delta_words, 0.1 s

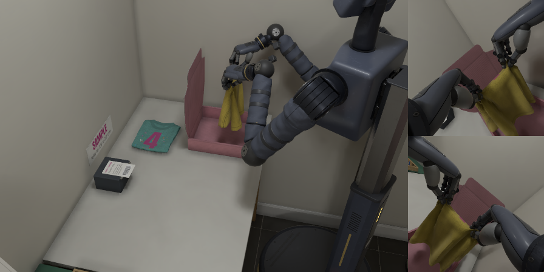R 143 943 1607, -33 93 -15, -93 -35 -14, 0, tips 14 39 124, 22 52 126, 3 55 126, -13 47 122, -28 49 109. L 111 943 1486, -21 94 28, 75 34 -57, 0, tips 19 -41 124, 23 -54 127, 7 -50 125, -13 -47 122, -28 -49 109. Base. Camera 1264, 0 63 77, 100 0 0

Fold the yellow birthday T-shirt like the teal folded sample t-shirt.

R left 2 tipaway 0t507540477i496474487m502486492r500500500l500500500 L left 2t503462477i495528486m498510494r500500500l500500500 B500500500
